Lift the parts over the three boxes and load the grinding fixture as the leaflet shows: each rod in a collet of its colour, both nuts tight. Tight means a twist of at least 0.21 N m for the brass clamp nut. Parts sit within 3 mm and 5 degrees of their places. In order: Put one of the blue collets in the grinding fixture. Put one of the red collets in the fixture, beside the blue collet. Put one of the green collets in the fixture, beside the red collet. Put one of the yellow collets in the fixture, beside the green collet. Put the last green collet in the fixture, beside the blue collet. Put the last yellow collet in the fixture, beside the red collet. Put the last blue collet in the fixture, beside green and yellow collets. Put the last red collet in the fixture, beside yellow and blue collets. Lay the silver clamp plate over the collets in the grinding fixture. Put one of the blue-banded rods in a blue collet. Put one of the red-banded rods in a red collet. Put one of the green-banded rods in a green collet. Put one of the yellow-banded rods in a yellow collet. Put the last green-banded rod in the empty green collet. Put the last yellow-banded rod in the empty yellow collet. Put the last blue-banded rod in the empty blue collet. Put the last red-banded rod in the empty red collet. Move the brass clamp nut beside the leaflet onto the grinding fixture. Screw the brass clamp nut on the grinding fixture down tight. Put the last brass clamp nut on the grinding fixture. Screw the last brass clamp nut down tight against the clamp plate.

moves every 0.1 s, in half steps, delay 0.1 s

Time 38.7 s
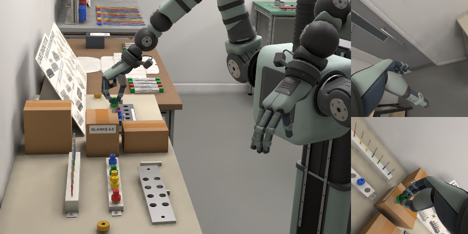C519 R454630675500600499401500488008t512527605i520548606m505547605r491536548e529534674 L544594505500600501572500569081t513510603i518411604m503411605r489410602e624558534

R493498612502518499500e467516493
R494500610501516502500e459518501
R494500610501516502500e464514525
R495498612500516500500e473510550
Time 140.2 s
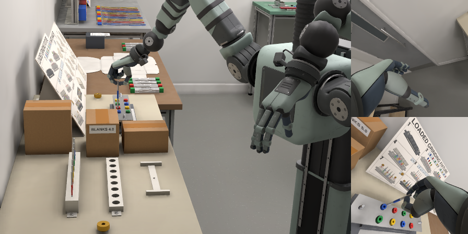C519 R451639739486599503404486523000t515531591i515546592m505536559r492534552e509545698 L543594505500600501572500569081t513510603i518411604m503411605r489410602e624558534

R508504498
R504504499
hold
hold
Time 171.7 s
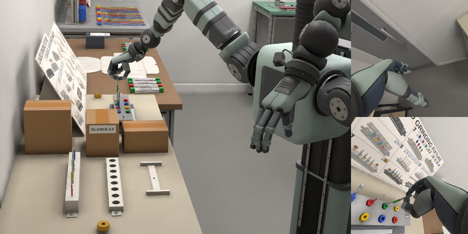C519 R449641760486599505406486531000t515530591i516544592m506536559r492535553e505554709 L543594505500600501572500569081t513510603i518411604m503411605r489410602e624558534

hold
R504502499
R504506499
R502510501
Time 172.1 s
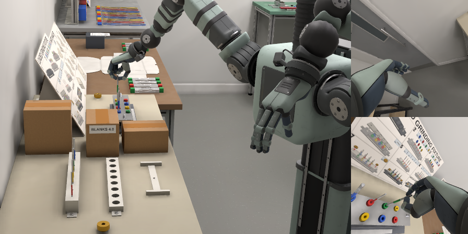C519 R449641760486599505406486531000t515530591i516544592m506536559r492535553e505554709 L543594505500600501572500569081t513510603i518411604m503411605r489410602e624558534

R502508501
hold
R504500499
hold
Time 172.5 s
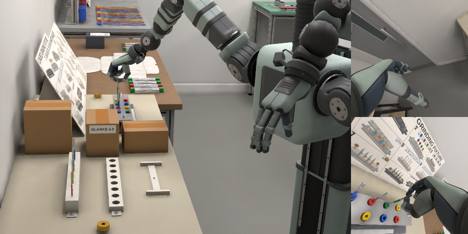C519 R449643760486599505406486531000t515530591i516544592m506536559r492535553e504554709 L543594505500600501572500569081t513510603i518411604m503411605r489410602e624558534

hold
R502510499
R502522499
R502528501
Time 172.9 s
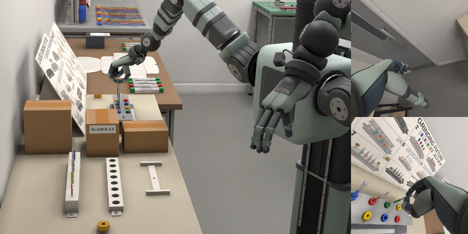C519 R449645760486599505406486531000t515530591i516544592m506536559r492535553e504555709 L544594505500600501572500569081t513510603i518411604m503411605r489410602e624558534

R500524500
R502514499
hold
hold
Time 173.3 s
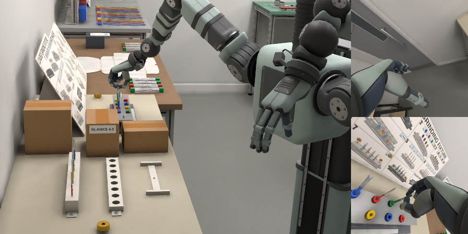C519 R449649760486599505406486531000t515530590i516544592m506536559r492535553e502558711 L543594506500600501572500569081t513510603i518411604m503411605r489410602e624558534

hold
Rt500501500
Ri500499500
Rt500499500i500501500
hold
Rt500499500i500501500
Rt500498500i500501500
Rt500497500i500503500
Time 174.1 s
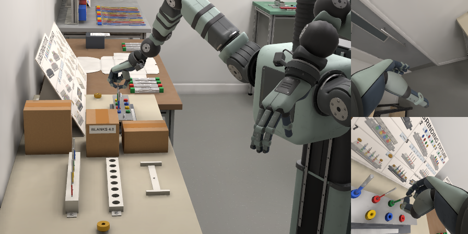C519 R449649760486599505406486531000t515529591i516546592m506536559r492535553e502558711 L543594505500600501572500569081t513510603i518411604m503411605r489410602e624558534

Rt500494500i499508500m500500501r500500501
Rt500496500m500500502r500499502
Rt500499500m500500503
Ri499501500
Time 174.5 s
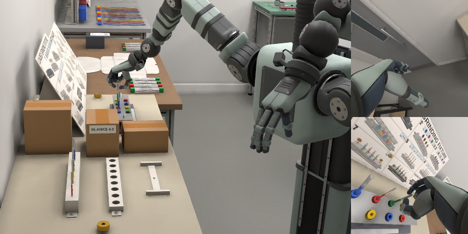C519 R449649760486599505406486531007t514525590i516552592m506536560r492534553e502558711 L543594505500600501572500569081t513510603i518411604m503411605r489410602e624558534

Rr500500501
hold
hold
R502494499
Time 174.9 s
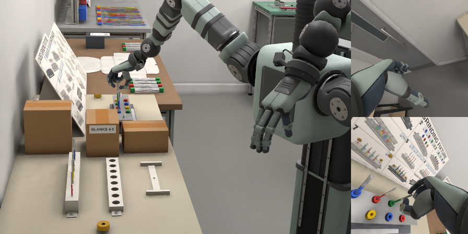C519 R449649760486599505406486531007t514525590i515553592m506536562r492534555e502558711 L543594505500600501572500569081t513510603i518411604m503411605r489410602e624558534

R501478496
R500462485
R497462453500494500500
R494470421500488500500
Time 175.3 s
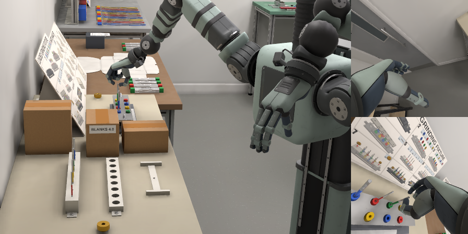C519 R448645759486599505406486531007t514525590i515553592m506536562r492534555e503555709 L543594506500600500572500569081t513510603i518411604m503411605r489410602e624558534

R492478400500486500500
R490480395499488498500
R490484395499488498500
R490488393498486501500
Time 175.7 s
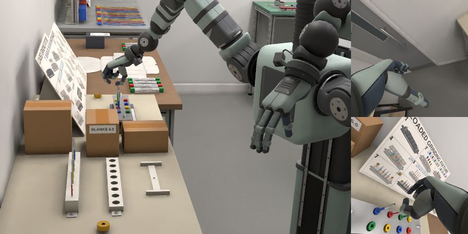C519 R446640739486599503404486523007t514525590i515553592m506536562r492534555e505549695 L543594505500600501572500569081t513510603i518411604m503411605r489410602e624558534

R490492393498484501500
R490496395500482500500
R490498395500484500500
R490500393500484500500
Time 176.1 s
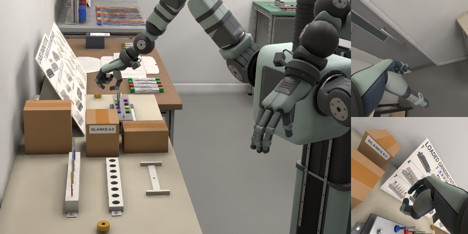C519 R444638716486599502402486512007t514525590i515553592m506536562r492534555e507545681 L544594505500600501572500569081t513510603i518411604m503411605r489410602e624558534

R489500391498484501500e512506426
R490500393499486498500
R490500395499486498500
R490500395498486501500
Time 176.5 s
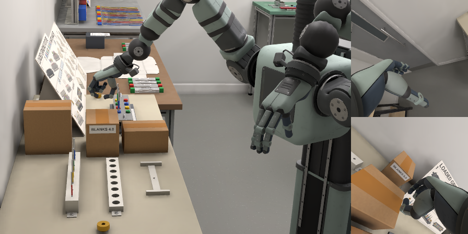C519 R441638693486599500401486501007t514525590i515553592m506536562r492534555e510546665 L544594505500600501572500569081t513510603i518411604m503411605r489410602e624558534

R490502395498486501500
R489504397500486500500
R489506397500484500500
R489508395500484500500e512508469
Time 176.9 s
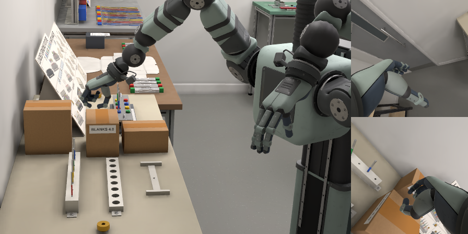C519 R439639670487599499401487490007t514525590i515553592m506536562r492534555e514549652 L544594505500600501572500569081t513510603i518411604m503411605r489410602e624558534

R489508395500486500500e507500490
R489508395498486501500e501500498
R489508397498486501500e496508495
R489508395500486500500e490512495
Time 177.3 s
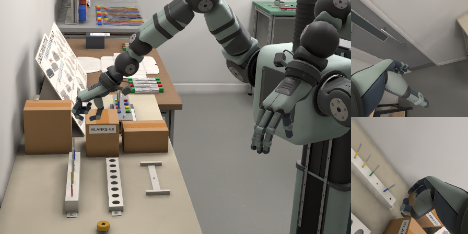C519 R436641646487599497403487479007t514525590i515553592m506536562r492534555e516549648 L544594505500600501572500569081t513510603i518411604m503411605r489410602e624558534

R489510397500486500500e487518489
R489510397498484501500e480522489
R491510405498486501500e481526485
R492512421500488500500
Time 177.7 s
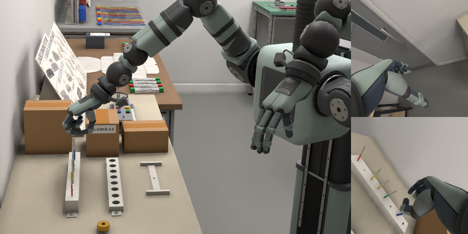C519 R434643623488599496406487469007t514525590i515553592m506536562r492534555e514553646 L544594505500600501572500569081t513510603i518411604m503411605r489410602e624558534

R496522449500492500500
R500528477
R500520494
R501508502
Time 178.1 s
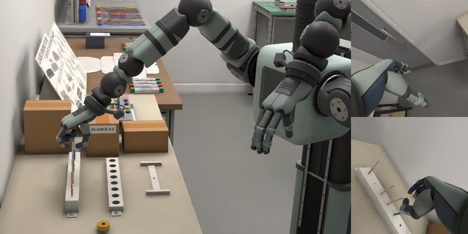C519 R433647611488599495408487463007t514525590i515553592m506536562r492534555e512558642 L544594505500600501572500569081t513510603i518411604m503411605r489410602e624558534

hold
hold
hold
hold
R499498504
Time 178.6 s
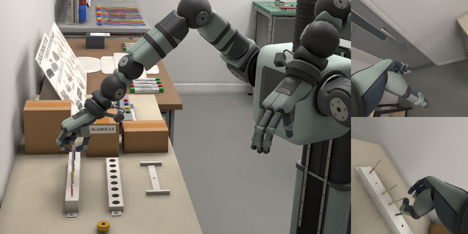C519 R433649610488599495408487464007t514525590i515553592m506536562r492534555e511559642 L544594505500600501572500569081t513510603i518411604m503411605r489410602e624558534

R500498506
hold
hold
hold
R499512502
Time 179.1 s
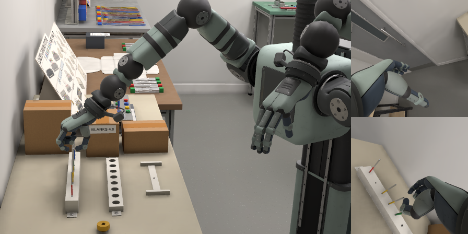C519 R432649611488599495408487464007t514525590i515553592m506536562r492534555e511559642 L544594505500600501572500569081t513510603i518411604m503411605r489410602e624558534

R498526501
R500530500
R501522502
R501512504
